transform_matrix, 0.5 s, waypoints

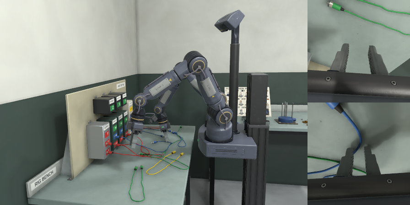R 398 -123 20, -21 -2 -98, 11 -99 0, 19. L 487 427 163, 20 9 -98, -42 91 0, 34. Base. Camera 142 1599 574, 19 -97 -16, -98 -19 -2
right matrix: 0.971 0.114 -0.211 0.398 0.111 -0.994 -0.024 -0.123 -0.212 0.000 -0.977 0.020; gripper: 0.019
left matrix: -0.887 -0.418 0.196 0.487 -0.409 0.908 0.086 0.427 -0.214 -0.003 -0.977 0.163; gripper: 0.034
base: 0.000 0.000 0.000

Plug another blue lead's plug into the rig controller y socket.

right matrix: 0.971 0.116 -0.210 0.405 0.114 -0.993 -0.023 -0.122 -0.212 -0.001 -0.977 0.053; gripper: 0.022
